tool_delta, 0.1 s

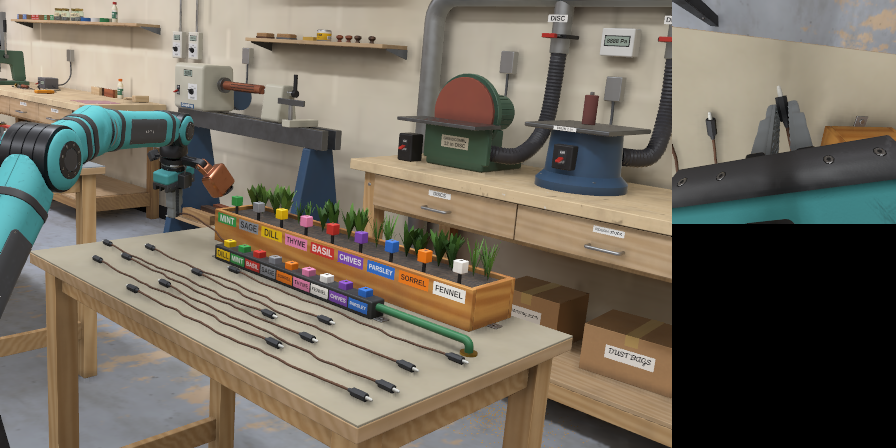R -394 428 1947, -1 98 18, 45 -16 88, 12. Camera 505, 1 22 98, 100 -6 0

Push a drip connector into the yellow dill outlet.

R501500484492482483488
